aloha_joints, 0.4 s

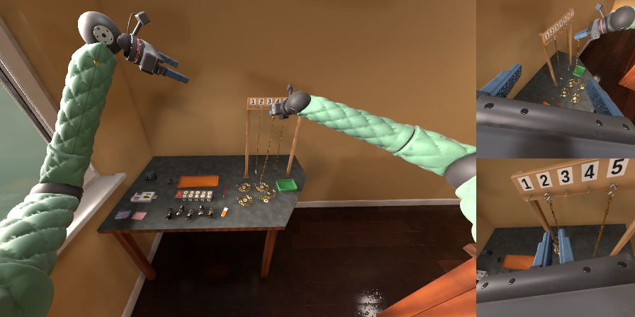R joints 87 41 -78 100 -134 51 51, 978 -100 558, 83 34 -45, 36 -93 -4, 12. L joints 64 44 -16 113 -101 84 -16, 772 273 760, 64 -62 -45, -77 -55 -34, 110. Torso joints 815. Camera 155 9 814, 83 7 -55, 9 -100 0
[1.113, 0.761, -0.283, 1.973, -1.760, 1.467, -0.271, 1.00, 1.518, 0.715, -1.359, 1.739, -2.341, 0.885, 0.890, 0.11, 0.815]

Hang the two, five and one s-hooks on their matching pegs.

[1.104, 0.763, -0.281, 1.980, -1.762, 1.462, -0.271, 1.00, 1.446, 0.554, -1.333, 1.676, -2.763, 1.001, 1.152, 0.00, 0.821]
